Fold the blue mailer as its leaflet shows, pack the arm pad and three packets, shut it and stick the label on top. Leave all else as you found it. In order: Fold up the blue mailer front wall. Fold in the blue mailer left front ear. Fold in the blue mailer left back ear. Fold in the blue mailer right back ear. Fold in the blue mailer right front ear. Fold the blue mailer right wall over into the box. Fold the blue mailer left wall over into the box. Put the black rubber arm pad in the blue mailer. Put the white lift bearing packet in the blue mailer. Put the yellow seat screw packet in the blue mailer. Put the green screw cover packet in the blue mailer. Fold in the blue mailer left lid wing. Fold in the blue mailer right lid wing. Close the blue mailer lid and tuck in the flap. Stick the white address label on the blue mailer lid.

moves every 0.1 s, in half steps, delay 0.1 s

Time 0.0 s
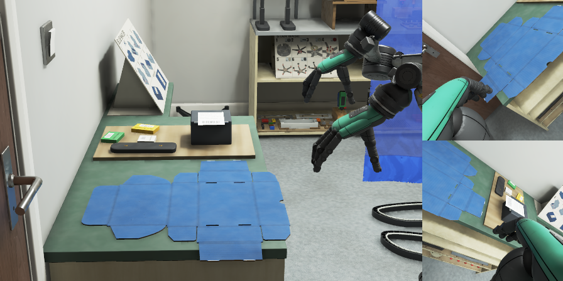C520 R580629661500600500402500519096t515488623i521606624m504606625r487607622l472604602e628621728 L571632553500600500598500480096t515512623i521394624m504394625r487393622l472396602e639645514

hold
R502492499e500504494 L502492499
R502474499501500502500e502502484 L502476499501500502500e506476498
R504458499e506492478 L502458499e509456496
R504450499e511478479 L504450499e509444494
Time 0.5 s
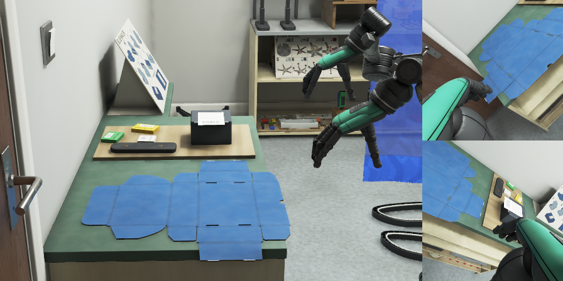C520 R580625661499600500402499519096t515488623i521606624m504606625r487607622l472604602e628621727 L571628553500600500598500480096t515512623i521394624m504394625r487393622l472396602e640643514

R503454501e512472482 L502452499e509444494
R499464503e514474486 L500462500e509450496
R496478501e516478492 L496476501499500498500e513460499
R496494500499500498500e511490496 L496492501e509480501
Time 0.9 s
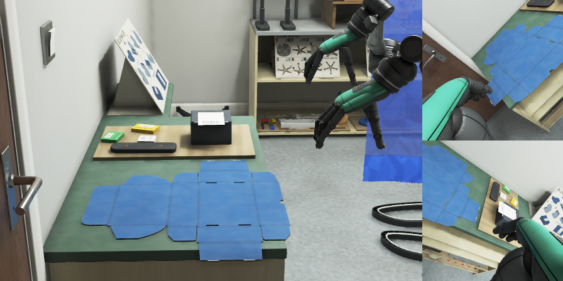C520 R580615661499600500402499519096t515488623i521606624m504606625r487607622l472604602e630615723 L571618553500600500598500480096t515512623i521394624m504394625r487393622l472396602e642631512

Re503500497 Le504496500
hold
hold
hold
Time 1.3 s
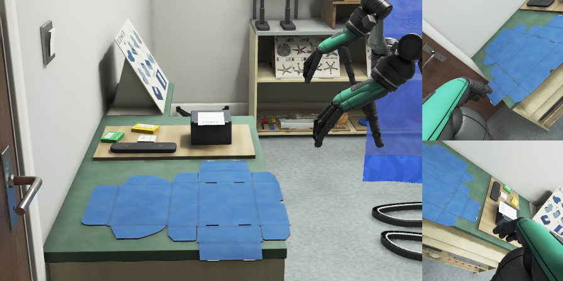C520 R579615661500600500402500519096t515488623i521606624m504606625r487607622l472604602e632614722 L570618553500600500598500480096t515512623i521394624m504394625r487393622l472396602e643628512

hold
B504502503
B511506508
B518511513
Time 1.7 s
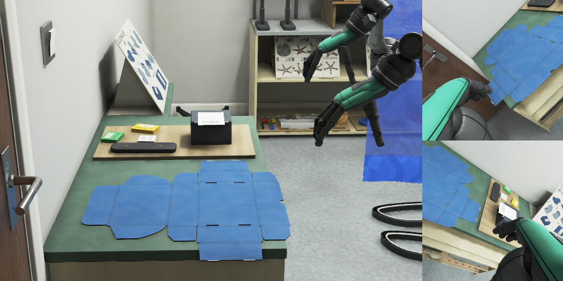C520 R578615659499600500402499517096t515488623i521606624m504606625r487607622l472604602e628614721 L570617552500600500598500481096t515512623i521394624m504394625r487393622l472396602e642628511

B524515518
B530518523
B534521526
B536523527
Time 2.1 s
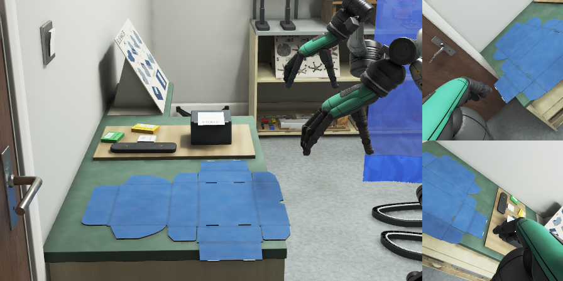C520 R561615646500600500401500511096t515488623i521606624m504606625r487607622l472604602e608614711 L560618538500600500599500488096t515512623i521394624m504394625r487393622l472396602e635628503

B537523528
B537522528
B535521527
B531519524
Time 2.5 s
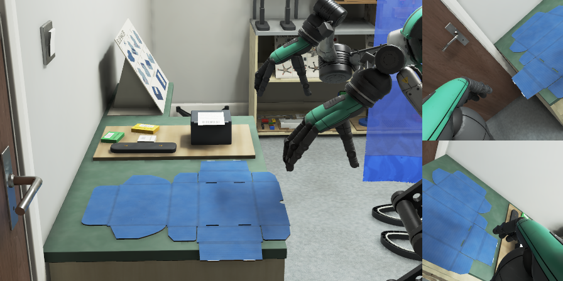C520 R542615629500600500400500503096t515488623i521606624m504606625r487607622l472604602e584614697 L550618521500600500600500496096t515512623i521394624m504394625r487393622l472396602e628628492

B526516519
B520512515
B513508510
hold
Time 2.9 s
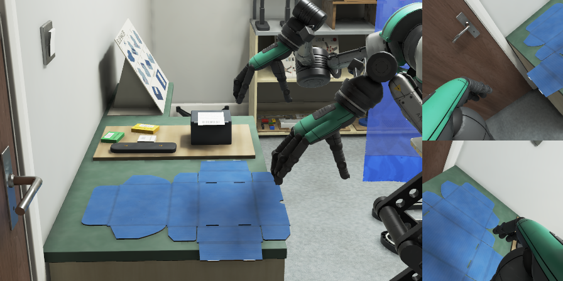C520 R532615618500600500400500498096t515488623i521606624m504606625r487607622l472604602e570614689 L545618511500600500600500501096t515512623i521394624m504394625r487393622l472396602e625628486

hold
hold
hold
hold
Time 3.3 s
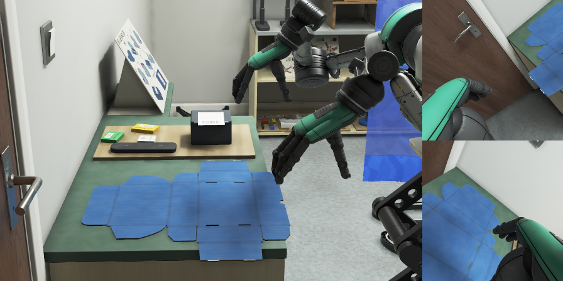C520 R532615618500600500400500498096t515488623i521606624m504606625r487607622l472604602e570614688 L546618511500600500600500501096t515512623i521394624m504394625r487393622l472396602e625628486

hold
hold
hold
hold
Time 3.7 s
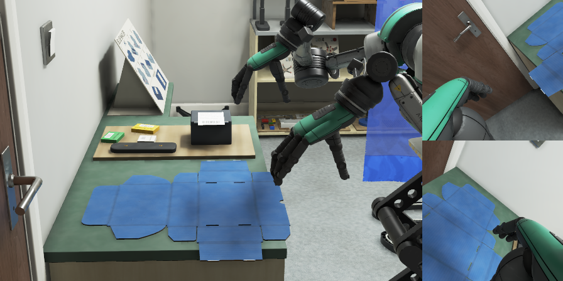C520 R532615618500600500400500498096t515488623i521606624m504606625r487607622l472604602e570614688 L545618511500600500600500501096t515512623i521394624m504394625r487393622l472396602e624628486

Ri499500500m500493500r500499500
Ri497500500m500467494r500480501l501492504
Ri495500500m501444473r501448487l503463506
Ri495500500m502448456r502437457l507439486
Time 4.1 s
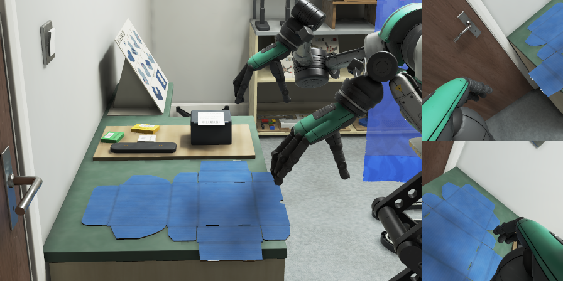C520 R532615618500600500400500498092t515488623i519606624m504585623r487595623l472600605e570614689 L545618511500600500600500501096t515512623i521394624m504394625r487393622l472396602e625628486

Rm501471460r502457447l507445457
Rr502485460l504473453
Rm501497492r501498486l501496471
Rm501500494r500500498l500500493
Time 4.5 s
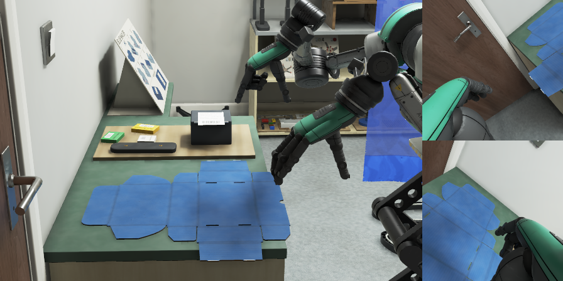C520 R532615618500600500400500498072t515488623i515605624m506543579r490540569l478539563e570614689 L545618511500600500600500501096t515512623i521394624m504394625r487393622l472396602e625628486

Rr500500497l500500497
Rl500500498
Rr500500498
Rr500500499
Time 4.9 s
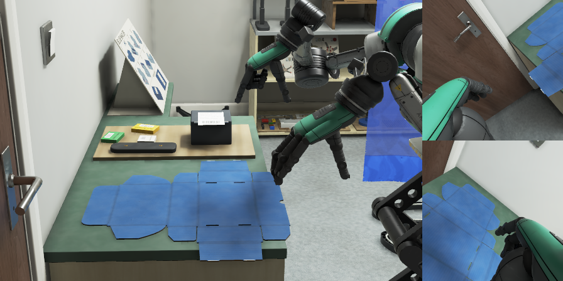C520 R532615618500600500400500498072t515488623i515605624m507544574r490540567l479539560e570614689 L545618511500600500600500501096t515512623i521394624m504394625r487393622l472396602e625628486

Lm500501500
Li498500500m500515500r500508501l500501501
Li496500500m500547485r500538496l502520507
Li495500500m501555465r502563471l505552499
Lm502543453r502555450l507563471
Li498500500m502519463r502528451l505543452
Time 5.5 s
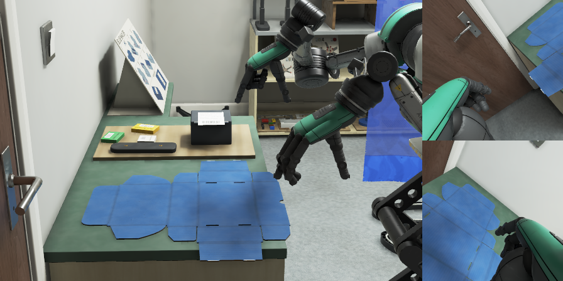C520 R532615618500600500400500498072t515488623i515605624m507544574r490540566l479539560e570614689 L545618511500600500600500501077t515512623i517395624m505446602r488446607l475433608e625628486

Lr501505472l502514460
Ll501500484
Lr501499497l501500498
Lr500500498l501500498
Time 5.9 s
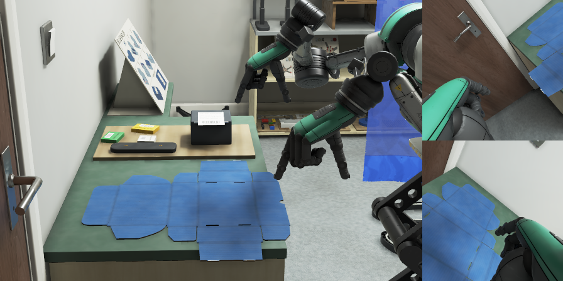C520 R532615618500600500400500498072t515488623i515605624m507544574r490540566l479539560e570614689 L545618511500600500600500501072t515512623i516395624m506457575r490460568l478461562e625628486

Ll500499497
hold
hold
R489520500501482502500e513492527 L491514527499500503500t500497501i500503501e512488491
R476542499503462501500e525496548 L482530559500500506500t500491501i500508501e512482487
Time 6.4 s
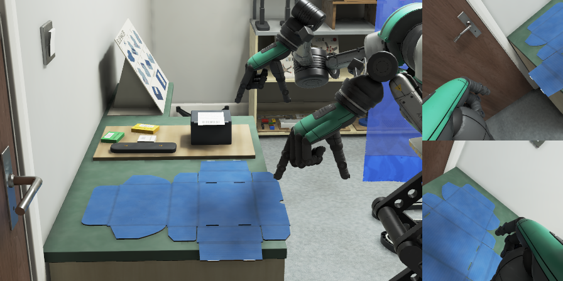C520 R532616618499600500400499496072t515488623i515605624m507544574r490540566l479539560e570614689 L545618511500600500600500501072t515512623i516395624m506457574r490460566l479461560e625628486

R466562500503444501500e536512548 L468542583501500508500t500489501i500511501e493486492
R461574498503432503500e541528540 L455552599500500511500t500488501i500512500e468492502
R456580498503426503500e538536526 L452556607500500511500t500490497i499513491e453504512
R456582498503426503500 L458558607502500510500t500489491i500513485e445524530
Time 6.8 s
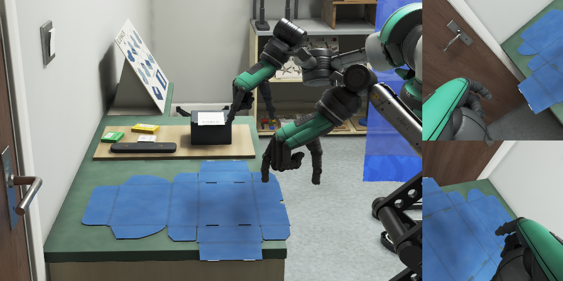C520 R523632617498600503415500448072t515488623i515605624m507544574r490540566l479539560e578618699 L536630533494600499600506501049t515498624i515411624m506457574r490460566l479461560e620625485

R456582498502426506500 L469558609503500512500t500488484i500512484
R456580498502426506500 L483556610501498513500t500491485i500503492
R456580498503426503500 L494556610501498513500t500496491i500503496
R456582498503426503500 L504558610501500513500t500498499i500501500e479562566
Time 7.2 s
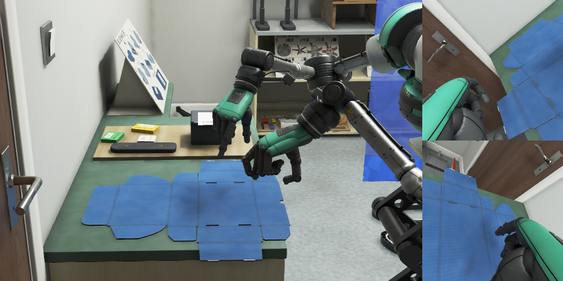C520 R514647616494600504449501414072t515488623i515605624m507544574r490540566l479539560e580621699 L531641553487599499599513502031t516485609i516421609m506457574r490460566l479461560e611632492

R458582497501430504500 L519560609501502513500t500491499i501509497m500500498r500500498l500500498e493562569
R464580497501438504500 L533558607502500510500t500498500i500501500m500499500r501500500l500500499e500554565
R476572499501458504500 L540556607502500510500t501490496i501508497m500500498r500500498l500500498
R489564500501480504500 L538558603501500513500t501503498i500496500m500500501r500500501l500500501
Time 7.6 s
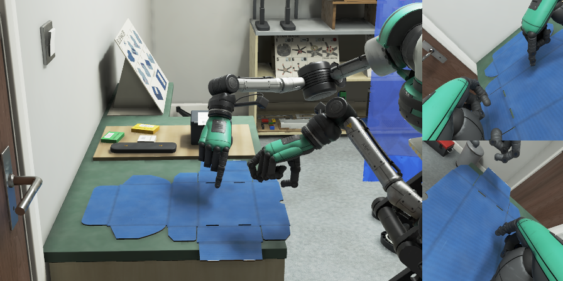C520 R505667615490600502498502400072t515488623i515605624m507544574r490540566l479539560e575625687 L536655580477597500597523502023t516480607i516427607m506456573r490460565l478461559e608647510

R498546501 L530568587500500515500t500503499
R500526500501498502500 L522574567500500517500i499495501
R500516500 L514568535500500517500e524510506
R500518500 L506558509500500515500
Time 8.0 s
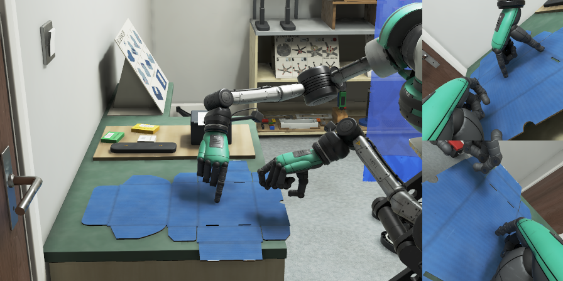C520 R505673615489599501502502400072t515488623i515606624m507544574r490540566l479539560e575626685 L541668595467595499595533502027t516482606i516424607m506457574r490460566l478461560e611653518

R500518500 L499546498
L497534497
Ri501500500 L493522498
L493516498
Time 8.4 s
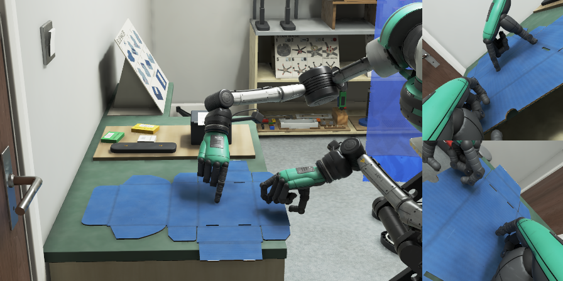C520 R505673615489599500502500400073t515487623i515606623m507544574r490540566l479539560e575627685 L541677595462593499593538502027t516483606i516424607m506457574r490460566l478461560e615653517

hold
hold
Ri502499500
Rt501502500 L496500500
hold
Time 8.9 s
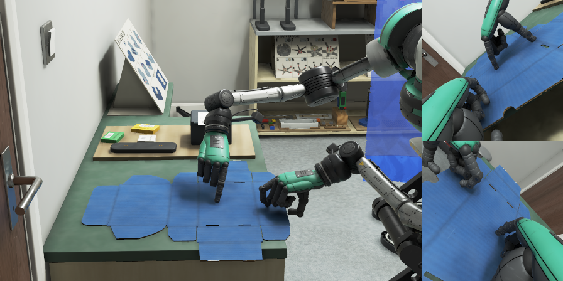C520 R505673615489599500502500400073t515487623i515606623m507544574r490540566l479539560e575627685 L540678595462593499593538502027t516483606i516424607m506457574r490460566l478461560e615653517

Rt501502501i502498501
Ri501496502
Ri501494502
Rt500503501i501492503
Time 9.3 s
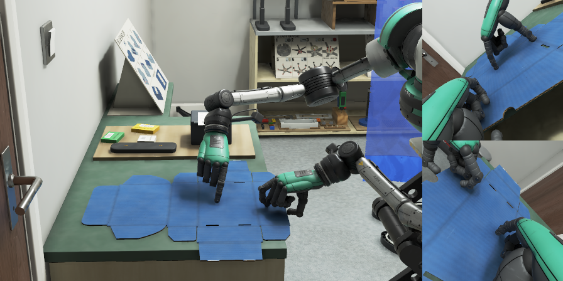C520 R505673615489599500502500400073t515487623i515606623m507544574r490540566l479539560e575627685 L540678595462593499593538502027t516483606i516424607m506457574r490460566l478461560e615653517

Ri501491503
Ri502490503
hold
Rt501503501i502490503
Rt501503501i502490503
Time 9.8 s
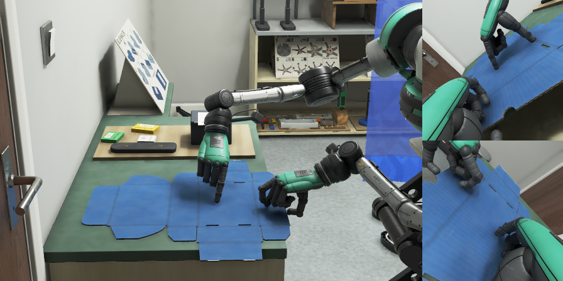C520 R505673615488599499502500400071t515487623i515604624m507544574r490540566l479539560e575627685 L540678595462593499593538502027t516483606i516424607m506457574r490460566l478461560e615653517

Ri502489503
hold
Rt501503501
hold
hold
Rt501503501
Ri501489503
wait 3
